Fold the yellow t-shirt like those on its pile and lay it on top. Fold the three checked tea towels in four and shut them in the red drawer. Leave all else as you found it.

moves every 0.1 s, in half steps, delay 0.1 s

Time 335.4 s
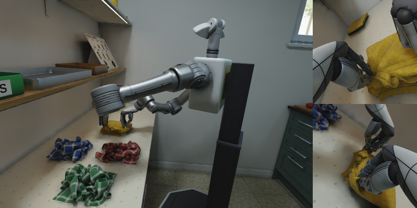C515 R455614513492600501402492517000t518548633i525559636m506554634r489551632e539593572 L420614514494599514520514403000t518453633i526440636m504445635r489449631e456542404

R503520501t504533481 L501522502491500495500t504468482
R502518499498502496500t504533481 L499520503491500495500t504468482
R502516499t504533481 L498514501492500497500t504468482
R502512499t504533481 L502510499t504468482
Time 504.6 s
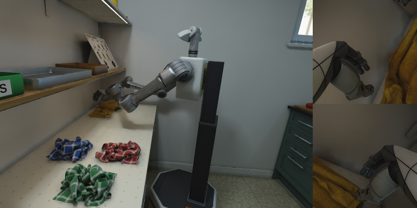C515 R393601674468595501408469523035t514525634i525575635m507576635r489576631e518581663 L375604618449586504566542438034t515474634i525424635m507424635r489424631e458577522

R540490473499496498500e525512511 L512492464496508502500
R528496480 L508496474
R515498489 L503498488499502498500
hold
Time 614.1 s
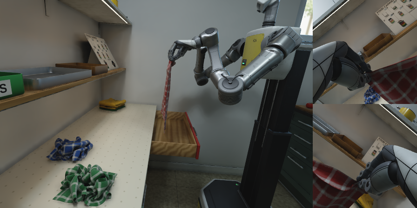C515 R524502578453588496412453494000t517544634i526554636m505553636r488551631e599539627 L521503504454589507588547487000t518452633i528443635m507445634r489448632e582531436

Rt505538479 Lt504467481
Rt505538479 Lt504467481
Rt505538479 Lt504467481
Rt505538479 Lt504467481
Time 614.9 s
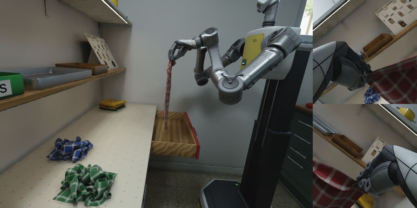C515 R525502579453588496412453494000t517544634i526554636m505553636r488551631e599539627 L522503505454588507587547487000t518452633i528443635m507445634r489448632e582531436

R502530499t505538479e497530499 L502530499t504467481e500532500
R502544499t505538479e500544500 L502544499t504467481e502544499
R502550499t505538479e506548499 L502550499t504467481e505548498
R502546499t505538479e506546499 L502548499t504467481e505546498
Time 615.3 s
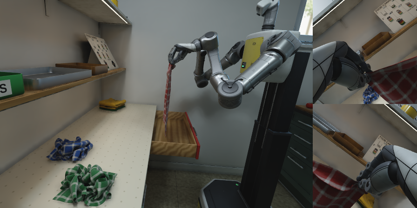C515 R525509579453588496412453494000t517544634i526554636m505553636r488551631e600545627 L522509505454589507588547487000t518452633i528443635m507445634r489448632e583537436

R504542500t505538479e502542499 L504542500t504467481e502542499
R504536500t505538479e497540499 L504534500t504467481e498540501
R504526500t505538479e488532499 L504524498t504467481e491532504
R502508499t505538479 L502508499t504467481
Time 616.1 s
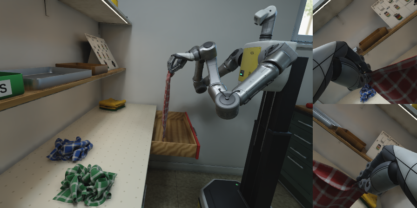C515 R525520579453588496412453494000t517544634i526554636m505553636r488551631e599556627 L522520505454588507588547487000t518452633i528443635m507445634r489448632e582548436

Rt505538479 Lt504467481
Rt505538479 Lt504467481 B504500500
Rt505538479 Lt504467481 B512500500
Rt505538479 Lt504467481 B522501500
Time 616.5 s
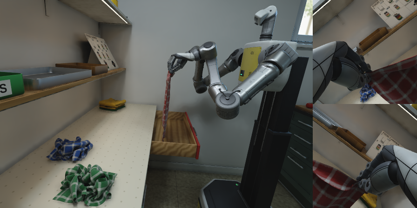C515 R525519579453588496412453494000t517544634i526554636m505553636r488551631e598556627 L522520505454588507587547487000t518452633i528443635m507445634r489448632e582548436

Rt505538479 Lt504467481 B531501500
Rt505538479 Lt504467481 B539501500
Rt505538480 Lt504467481 B545501500
Rt505538479 Lt504467481 B549501500
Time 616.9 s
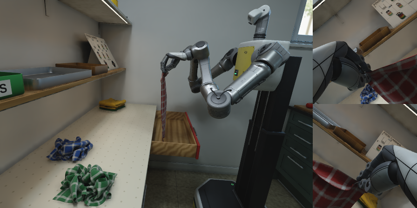C515 R511520579453588496412453494000t517544634i526554636m505553636r488551631e586556627 L508520505454588507588547487000t518452633i528443635m507445634r489448632e569548436

Rt505538479 Lt504467481 B549501500
Rt505538479 Lt504467481 B548501500
Rt505538479 Lt504467481 B544501500
Rt505538479 Lt504467481 B538501500
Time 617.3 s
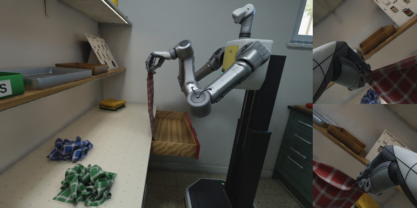C515 R490520579453588496412453494000t517544634i526554636m505553636r488551631e565556628 L487520505454589507588546487000t518452633i528443635m507445634r489448632e548548437

Rt505538479 Lt504467481 B531501500
Rt505538479 Lt504467481 B522501500
Rt505538479 Lt504467481 B512501500
Rt505538479 Lt504467481
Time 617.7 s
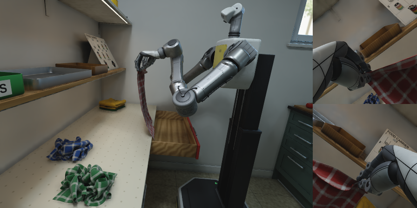C515 R476520579453588496412453494000t517544634i526554636m505553636r488551631e551556628 L473520505454589507588546487000t518452633i528443635m507445634r489448632e534548437

Rt505538479 Lt504467481
Rt505538479 Lt504467481
Rt505538479 Lt504467481
Rt505538479 Lt504467481
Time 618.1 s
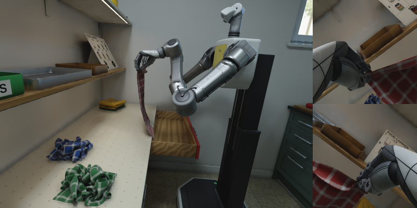C515 R477519579453588496412453494000t517544634i526554636m505553636r488551631e550556628 L474520505454588507587547487000t518452633i528443635m507445634r489448632e533548437

Rt505538479 Lt504467481
Rt505538479 Lt504467481
Rt505538479 Lt504467481
Rt505538479 Lt504467481
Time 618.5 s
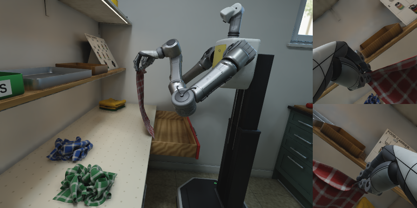C515 R475520579453588496412453494000t517544634i526554636m505553636r488551631e550556628 L472520505454589507588546487000t518452633i528443635m507445634r489448632e533548437

Rt505538479 Lt504467481
Rt505538479 Lt504467481
R497500499t505538479 L497500499t504467481
R488502499t505538479 L488502499t504467481
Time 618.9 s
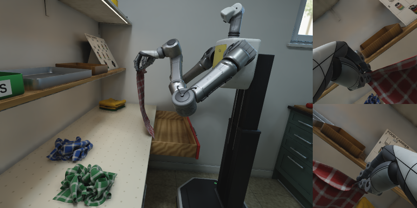C515 R476520579453588496412453494000t517544634i526554636m505553636r488551631e550556628 L473520505454588507588547487000t518452633i528443635m507445634r489448632e533548437

R478506499501500502500t505538479 L478506499501500502500t504467481
R467512500t505538479 L467510500t504467481
R458516499499500503500t505538479 L458514499500500504500t504467481
R453516499t505538479 L453518499t504467481
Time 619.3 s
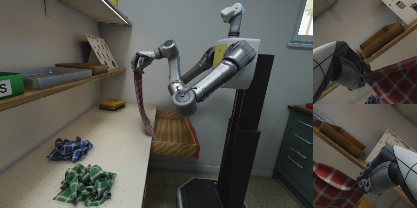C515 R471522579453588497412453494000t517544634i526554636m505553636r488551631e550556627 L468522505454588507587547487000t518452633i528443635m507445634r489448632e534548436

R452518500500500504500t505538480 L453520499t504467481
R452520502t505538480 L454520501502500504500t504467481
R454524501500500504500t505538479 L454520501t504467481
R456524500500500504500t505538479 L456524500501500506500t504467481e502502499
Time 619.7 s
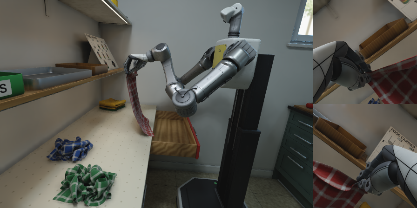C515 R460526579451587496413451494000t517544634i526554636m505553636r488551631e550557626 L457526505452588507587548487000t518452633i528443635m507445634r489448632e534549436

R456524500501500506500t505538479 L456524500t504467481e504502498
R456526500501500506500t505538479 L456526500501500506500t504467481e503506503
R458530499499500507500t505538480 L458528499503500507500t504467481e505508506
R459532501499500507500t505538480 L458530499503500507500t504467481
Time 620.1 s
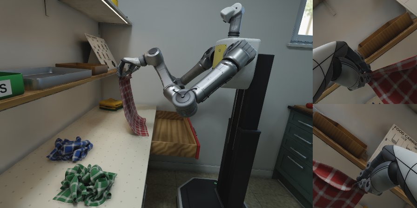C515 R449532579449586497414449494000t517544634i526554636m505553636r488551631e550558624 L446532505450586507585551487000t518452633i528443635m507445634r489448632e534549437

R461530500t505538479 L461530500501500506500t504467481
R467528500501500506500t505538479 L467528500501500506500t504467481
R473522499t505538479 L474524501t504467481
R482516499498500505500t505538480 L482518499502500504500t504467481
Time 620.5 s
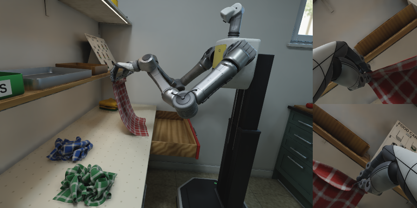C515 R440539579446584497416446494000t517544634i526554636m505553636r488551631e550559622 L437538505446584508583554488000t518452633i528443635m507445634r489448632e536551438

R489508501t505538480 L489510501502500504500t504467481
Rt505538479 Lt504467481
Rt505538479 Lt504467481
Rt505538479 Lt504467481
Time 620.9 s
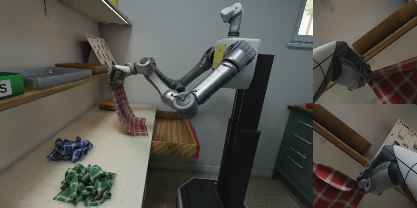C515 R437541579444583496417444494000t517544634i526554636m505553636r488551631e550560620 L434541505445583508582556488000t518452633i528443635m507445634r489448632e536552439

Rt505538480 Lt504467481
Rt505538480 Lt504467481
Rt505538479 Lt504467481
Rt505538479 Lt504467481
Rt505538479 Lt504467481
R502504499t505538480 L502502499t504467481
R497514499501500502500t505538480 L500510500499498503500t504467481
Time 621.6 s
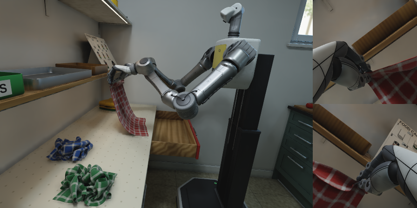C515 R437541579444583496417444494000t517544634i526554636m505553636r488551631e550560620 L434541505445583508582556488000t518452633i528443635m507445634r489448632e536552439

R491526500500498504500t505538479 L496520500500498504500t504467481
R487536501500498504500t505538479 L494528501501498506500t504467481
R483544501501498506500t505538479 L491534500501496506500t504467481
R480548500499498507500t505538480e511512491 L488540499501496506500t504467481
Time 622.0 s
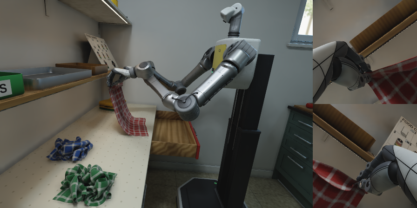C515 R434548579442582496419442493000t517544634i526554636m505553636r488551631e552562619 L432547505442581507581558489000t518452633i528443635m507445634r489448632e538555441

R478548501499496507500t505538480 L487540500501496508500t504467481
R477548502500496509500t505538479 L485540500501496508500t504467481e510518517
R474546501500496509500t505538479 L483538501501494508500t504467481e506514519
R471544500499498507500t505538479 L482536499500494509500t504467481e507514525
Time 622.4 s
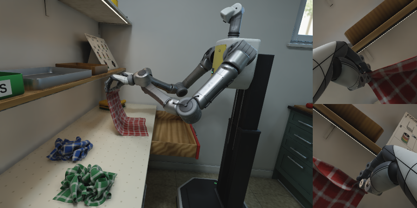C515 R428559579438578494422438492000t517544634i526554636m505553636r488551631e555565617 L428556505438578506578562492000t518452633i528443635m507445634r489448632e541560444

R471542500499498507500t505539479 L481536498500496509500t504467481
R472542502499496507500t505539479 L480536500501496508500t504467481
R471542500499496507500t505538479 L480536500501496506500t504467481
R470540501t505538479 L478534501t504467481
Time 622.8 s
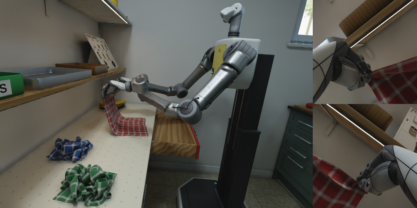C515 R421569580435575492425434490000t517544634i526554636m505553636r488551631e555567612 L423564505434575504575566495000t518452633i528443635m507445634r489448632e543563449

R467538500t505538479 L475532498501498502500t504467481
R466536498501498502500t505539479 L475530498501496502500t504467481
R464534499t505539479 L473532499t504467481
R462532500t505538479 L471530498500498500500t504467481
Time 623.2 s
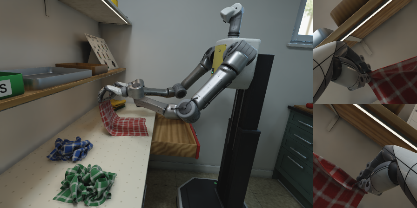C515 R413577579434574491427433489000t517544634i526554636m505553636r488551631e551566605 L417571505433574502574567497000t518452633i528443635m507445634r489448632e543564455

R461532500500498500500t505538479 L470528496500496500500t504467481
R458532499t505538479 L468526497t504467481
R460528499t505539479 L469526499501498502500t504467481
R465524496t505539479 L471522498501498502500t504467481
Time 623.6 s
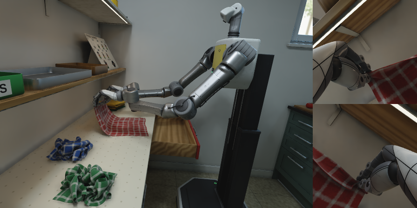C515 R403585579434574490427433488000t517544634i526554636m505553636r488551631e543561597 L410578505433574501574567498000t518452633i528443635m507445634r489448632e540562461

R472518497500498500500t505538479 L479518498t504467481
R482510499t505538479 L486510498500498500500t504467481
R491504500t505538479 L493504499t504467481
Rt505539479 Lt504467481
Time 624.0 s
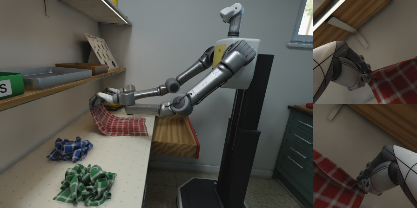C515 R397590579434574489427433487000t517544634i526554636m505553636r488551631e534553589 L405582505433574500574567499000t518452633i528443635m507445634r489448632e536559465

Rt505539479 Lt504467481
R505494502t505538479 Lt504467481
Rt505538479 Lt504467481
Rt505539479 Lt504467481
Rt505539479 L502496499t504467481
R505494502t505538479 L502494499t504467481
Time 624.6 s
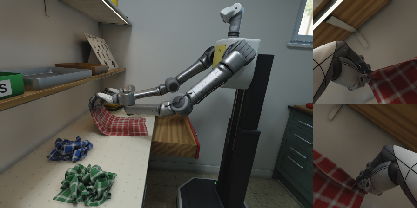C515 R397590579434574489427433488000t517544634i526554636m505553636r488551631e533551588 L405583504433574500574567499000t518452633i528443635m507445634r489448632e536559466

Rt505538479 Lt504467481
Rt505539479 Lt504467481
Rt505539479 Lt504467481
Rt505538479 Lt504467481
Rt505538479 Lt504467481
R510492502t505538479 L509494500t504467481
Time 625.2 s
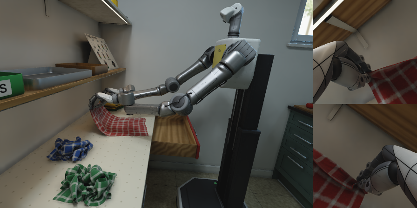C515 R397590579434574489427433488000t517544634i526554636m505553636r488551631e533551588 L404582504433574500574567499000t518452633i528443635m507445634r489448632e536559466

R519486502501500497500t505539479 L518488501501500497500t504467481e503502492
R528478505t505539479 L532480503500498496500t504467481
R540472506500500496500t505538479 L546476505499498494500t504467481
R549470506501500493500t505538479 L556474507501498493500t504467481
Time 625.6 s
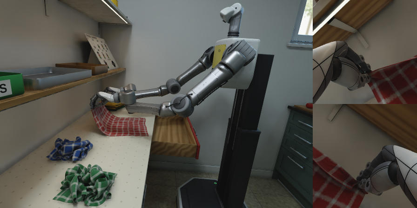C515 R400588579435575490426434487000t517544634i526554636m505553636r488551631e537556593 L408581505434575500575566500000t518452633i528443635m507445634r489448632e538560463

R555474506500498491500t505538479 L561476508500498491500t504467481
R558480502500498491500t505538480 L564480506499498489500t504467481e522516481
R559484504501498488500t505538480 L567482507500498487500t504467481e520514482
R559484504502498486500t505538480e519488575 L569486506500498485500t504467481e520514486
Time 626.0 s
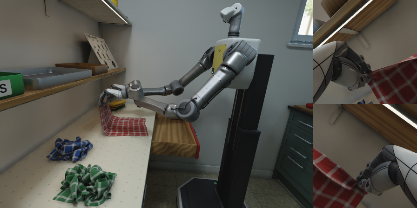C515 R411583581440579490422439487000t517544634i526554636m505553636r488551631e546561610 L420576506439579500579561501000t518452633i528443635m507445634r489448632e544565459

R558486507501498484500t505538480 L569488506500498485500t504467481e519514494
R559492508503500483500t505538480 L567490507500498485500t504467481e518512496
R556496507502500481500t505538479 L565496508501498482500t504467481e515510500
R554500504502498479500t505538479 L562506507500498480500t504467481
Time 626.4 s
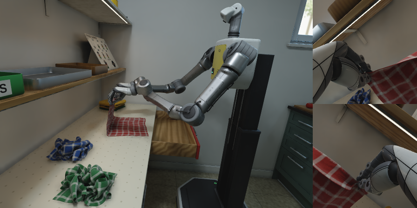C515 R424581582449585492416448486000t517544634i526554636m505553636r488551631e552559624 L435574508448585499585552502000t518452633i528443635m507445634r489448632e550569456

R553508505503498479500t505538479 L562518505501498478500t504467481
R551514505505500478500t505538479 L560528506500500476500t504467481
R551520505505500478500t505538480 L558534507500500476500t504467481
R549522506503500477500t505538480 L555538506501500478500t504467481
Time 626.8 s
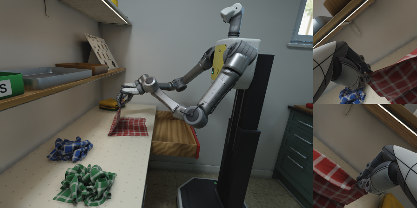C515 R436583583462592494409462484000t517544634i526554636m505553636r488551631e555557633 L449578510462592499592538503000t518451633i528443635m507445634r489448632e555572457

R548524504503500477500t505538479 L553540506501500478500t504467482i492522490
R546528503504500476500t505538479 L552542507500500476500t504467482e511508506
R543534502504500476500t505538479 L547544507500500476500t504468482m498510495e500500496
R540540501504500476500t505538479 L544548504499498474500t504467481i492523489m498511495e495496489
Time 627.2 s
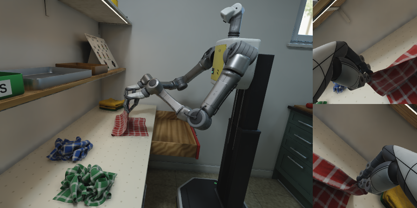C515 R447589585478597496404478484000t518544634i526555636m505553636r488551631e557555638 L461587512478597500597522503000t518451633i528443636m507445634r489448632e560575458

R540544501504498474500t505538479 L541550503501498473500t504467481e496496491
R540546501505498473500t505538479 L540550506501500473500t504467481
R540546501505500472500t505538479 L540550506501502473500t504467481
R538544500505500472500t505537479 L540548506502500475500t504467481
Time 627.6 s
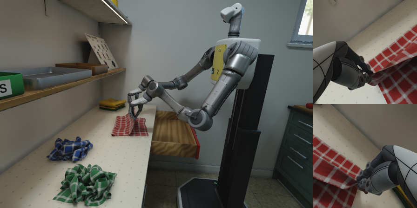C515 R456600586496600499402496483000t518545634i526555636m505553636r488551631e557554639 L471599513497600500600503503000t518451633i527443636m505446635r489448632e560575456

R534540498505500473500t505537479 L536544506501500478500t504467481e501502508
R528534498505500478500t505537480 L527536505501500482500t504467481e491494495
R521524497503500483500t505537480 L521528502500500487500t504467481e486492489
R514516498502500490500t505537480 L513516500500500491500t504467481e487492491
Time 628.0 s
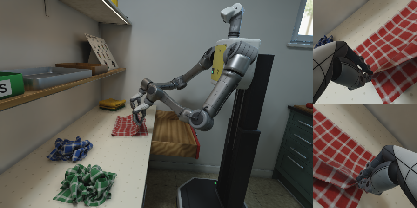C515 R464609586515599503403516483000t518545634i526555636m505553636r488551631e555554638 L479609515513599501599487503000t518451633i527443636m505446635r489448632e561576457

R508506499500500496500t505537480 L506506499t504467481
Rt505537480 Lt504467481
Rt505537480 Lt504467481
Rt505537480 Lt504467481
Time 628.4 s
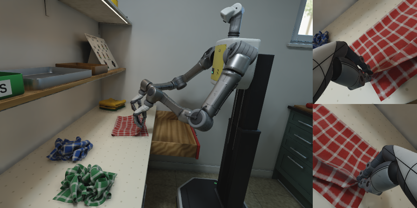C515 R466611586520598503404521483000t518545634i526555636m505553636r488551631e555554637 L480611515517599501598483503000t518451633i527443636m505446635r489448632e560575456

Rt505537480 Lt504467481
Rt505537480 Lt504467481
R499500498t505537480 L501500497t504467481
R498500496t505537480 Lt504467481
Rt505537480 Lt504467481
Rt505537480 Lt504467481
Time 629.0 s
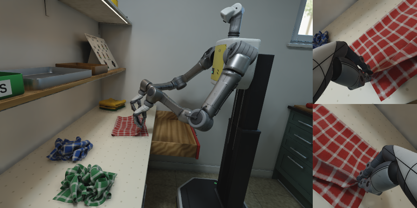C515 R466612585520598503404521483000t518545634i526555636m505553636r488551631e555554637 L480612515517599501598483503000t518451633i527443636m505446635r489448632e560575456

Rt505537480 Lt504467481
Rt505537480 Lt504467481
R504500500t505537480 L505502498t504467481
R509506500t505537480 L508506499t504467481
R514512502502500499500t505537480 L513512499t504467481
R518516505t505537480 L515516500t504467481
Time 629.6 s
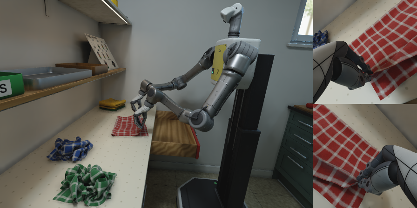C515 R467613586520598503404521483000t518545634i526555636m505553636r488551631e555554637 L481613515517599501598483503000t518451633i527442636m505446635r489448632e561576456

R518518505t505537480 L518520501t504467481
R518520505t505537480 L520522500t504467481
R519522507499500503500t505537480 L519524498t504467481
R519524507501500506500t505537480 L517524499501500502500t504467481
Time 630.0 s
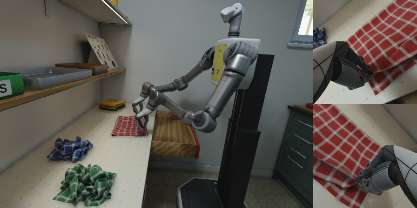C515 R470617587521598504404521483000t518545634i526555636m505553636r488551631e558556638 L485617515517599501598483503000t518451633i527442636m505446635r489448632e565577455

R516522506500500509500t505537480 L517524499499500503500t504467481
R515520504499500507500t505537480 L514520498500500504500t504467481
R511514504498500505500t505537480 L512516497t504467481
R508512503500500504500t505537480 L508512499501500502500t504467481
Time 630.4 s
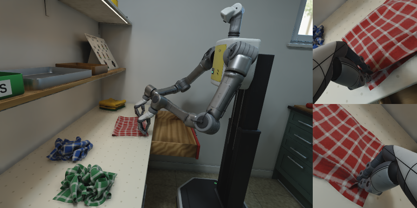C515 R473622589516599503403516483000t518545634i526555636m505553636r488551631e564559639 L488623515515599501599485503000t518451633i527442636m505446635r489448632e569579455

R505508502t505537480 L504506498t504467481
Rt505537480 Lt504468481
Rt505537480 Lt504468481
Rt505537480 Lt504467481
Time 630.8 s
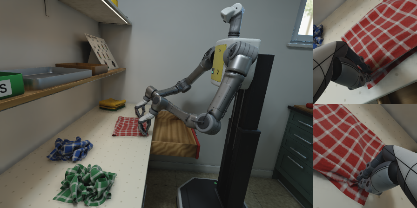C515 R473624589514599503402514483000t518545634i526555636m505553636r488551631e566560639 L488624515515599501599485503000t518451633i527442636m505446635r489448632e570579454

Rt505537480 Lt504467481
Rt504534482i493477489m501489493r500501500 L504500498t503470484i493522490m501508495r500499500
Rt501517492i497492496m501501497r500509501 Lt500487493i496509495m501499498r500491501
Rt498491499i500512500m500516500r500518501 Lt497512501i499491499m501485501r500478502
Rt496477501i500523500m499520500r500528502 Lt496523501i499483500m501479501r500478500
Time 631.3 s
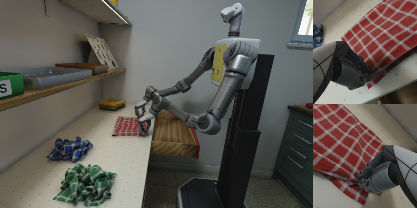C515 R473624589514599503402515483000t518546633i527557636m507556635r488557632e566560639 L488624515515599501599485503000t519450632i527441636m506444634r489443632e570579454

Rt496474501i499520499m500517499r500520500 Lt495527502i499483499m501480501
Rt497483501i498514499m500513500r500509498 Lt497516501i499489500m500490500
Rt499495500i499504499m500507500r500501498 Lt499505500i499497500m500498500r500498499
Rm500503501
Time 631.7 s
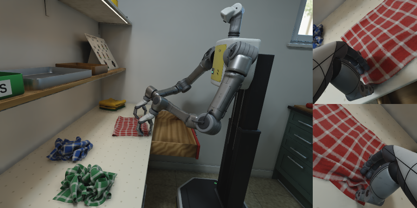C515 R473624589514599503402514483040t514522634i525578635m506577635r488579632e566560639 L488624515515599501599485503036t514476634i525424635m506423635r489424632e570579454

Rt500501500 Lt500499500i500501500
Rt500501500
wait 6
R508496499 L502492499
R515496500498500501500 L504486500499500503500
R520494500e510498513 L506482499
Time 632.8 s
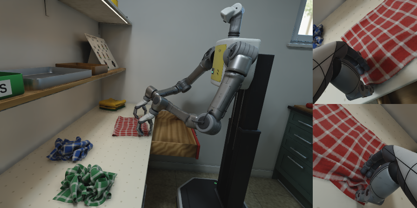C515 R474624589514599503402514483040t514523634i525579635m506579636r488579631e566560639 L488624515515599501599485503034t514475634i525425635m507424635r489424631e570579454

R524494500e512498512 L509480500
R529496500e518502511 L506480499
R534498502e523502512 L505480498499502503500
R537498503e525502513 L505482498500502504500
